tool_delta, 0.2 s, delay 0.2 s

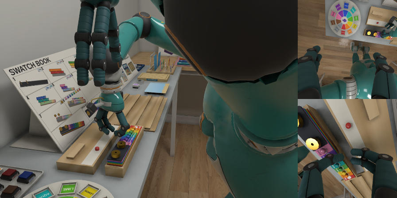R -112 375 660, 0 100 0, -79 0 61, 14, tips 0 -16 129, 12 15 130, -12 15 130. L -71 85 384, 0 100 0, 10 0 99, 126, tips 0 75 145, 12 -74 147, -12 -74 147. Base. Camera 431, 0 36 93, 100 0 0

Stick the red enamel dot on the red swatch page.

R554505506500501500501t500500500i500500500m500500500 L500500500500500500500 B500500500
